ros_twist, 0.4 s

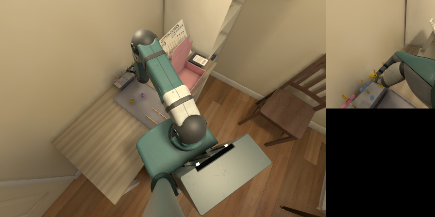R 712 31 149, 58 53 -62, 70 -72 4, 0, tips 16 34 124, 16 54 126, 6 44 67. Base. Head -30 66. Camera -8 144 943, 36 -20 -91, -49 -87 0

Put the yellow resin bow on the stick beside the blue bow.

twist: {linear: {x: 0.129, y: -0.058, z: 0.004}, angular: {x: 0.03, y: 0.06, z: -0.11}}
gripper: {position: 0.000}
thumb: {thumb_x: -0.003, thumb_y: 0.002, thumb_z: 0.000}
index: {index_x: 0.000, index_y: 0.000, index_z: 0.000}
middle: {middle_x: 0.000, middle_y: 0.000, middle_z: -0.003}
cmd_vel: {linear: {x: 0.000, y: 0.000}, angular: {z: 0.000}}
head: {pan: 0.00, tilt: 0.00}
